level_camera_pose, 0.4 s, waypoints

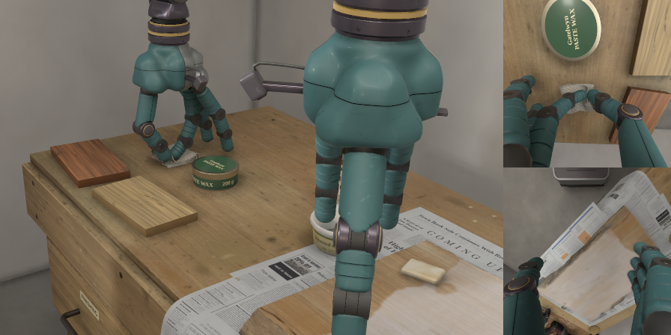R 116 365 615, 0 100 0, 17 0 99, 202, tips 0 -119 232, 37 116 235, 0 116 235, -37 116 235. L -159 561 1373, -1 100 -1, -78 -1 -63, 0, tips 0 14 233, 37 -126 231, 0 -12 236, -37 -125 232. Camera 598, 1 40 92, 100 -3 0
R529591404500600500517500599202t500500500i500500500m500500500r500500500 L460640593499600499422499437000t500500500i500500500m500500500r500500500

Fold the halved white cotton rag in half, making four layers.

L459640592499600499422499437007t500504498i500466478m500497498r500461475
